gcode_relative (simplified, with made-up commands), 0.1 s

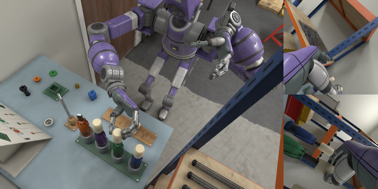R 760 50 270, 98 18 -3, -18 98 2, 27, tips 16 27 124, 21 68 125, 4 69 125, -12 63 122. L 462 179 422, 82 -56 -9, -55 -83 9, 96, tips 15 12 123, 21 -106 124, 4 -106 125, -13 -107 122. Camera 934 168 801, -53 -19 -83, -48 87 10

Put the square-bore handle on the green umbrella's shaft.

T1 G91 G1 X0.0 Y0.2 Z-1.9 A0.0 B0.0 C0.0 S11.8
